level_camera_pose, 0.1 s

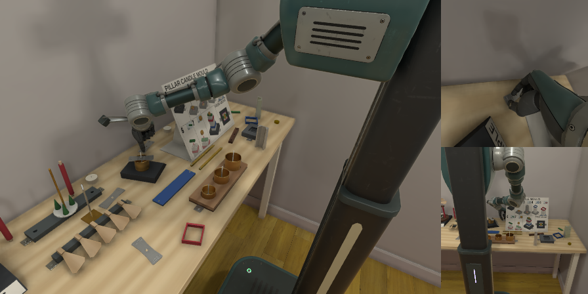R -260 514 761, 6 100 3, -33 -1 94, 3, tips 15 34 124, 15 61 125, 6 43 74, -10 40 66, -21 39 59. Base. Camera 530, 3 55 84, 100 -5 0
R435628440506600503467499594003t500500500i500500500m500500500r500500500l500500500 B500500500

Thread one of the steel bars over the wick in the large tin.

R433629437499600500469500595001t500502500i500497500m500500498r500500499
